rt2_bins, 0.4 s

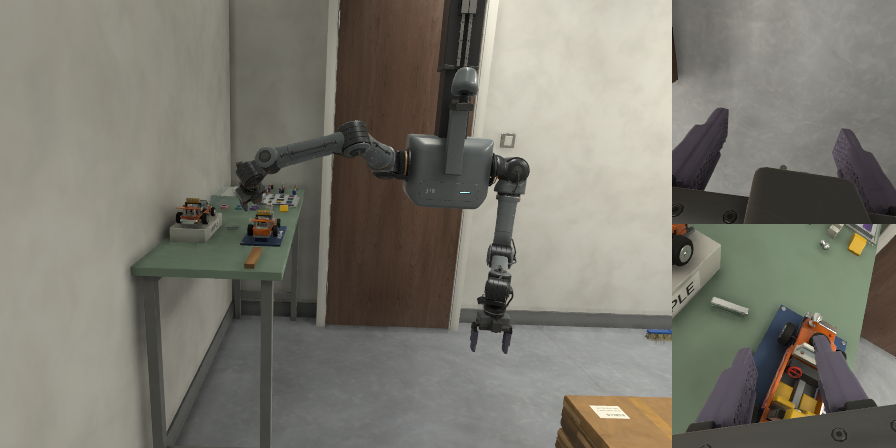R 216 -739 979, -78 -14 -61, -49 74 46, 50. L 450 108 583, 0 0 -100, 0 -100 0, 94. Base. Camera 1813 -384 1325, -97 -3 -25, -4 100 5

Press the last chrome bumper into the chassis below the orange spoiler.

0 98 104 124 164 60 197 192 128 128 128 128 128 128 0 128 128 128
